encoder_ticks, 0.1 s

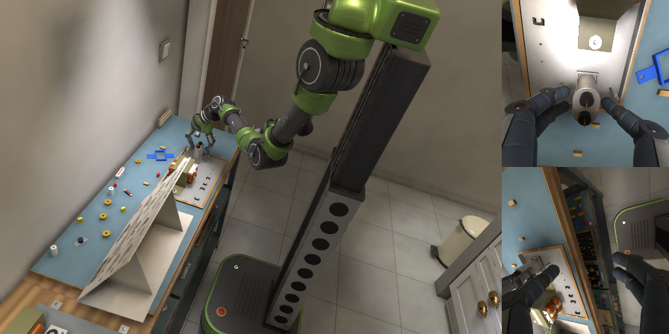R joints -94 -51 127 -58 -92 -69, 219 -180 142, 34 0 -94, -93 16 -34, 72, tips 0 -44 146, 12 44 147, -12 45 147. L joints -49 14 76 -32 -65 -123, 451 -137 92, -2 -1 -100, 100 0 -2, 42, tips 0 30 145, 12 -29 147, -12 -29 147. Torso joints 832. Base. Camera 135 1051 1021, 6 -78 -62, -95 -23 21
981,1466,3493,1386,1003,1265,72,0,-44,146,12,44,147,-12,45,147,1486,2203,2910,1689,1308,648,42,0,30,145,12,-29,147,-12,-29,147,832,0,0,2048

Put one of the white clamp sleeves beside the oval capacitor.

980,1466,3493,1387,1003,1265,72,0,-45,146,12,44,146,-12,44,147,1494,2204,2951,1703,1267,611,42,0,30,145,12,-29,147,-12,-29,147,832,0,0,2048
